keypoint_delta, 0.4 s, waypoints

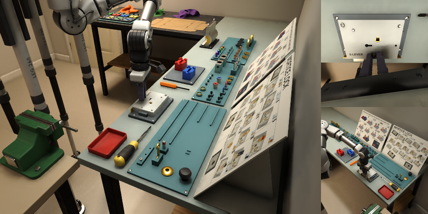R -78 487 794, 0 100 0, -23 0 -97, 13. Camera 529, -1 56 83, 100 2 0

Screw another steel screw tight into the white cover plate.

R499500500476500495528500505
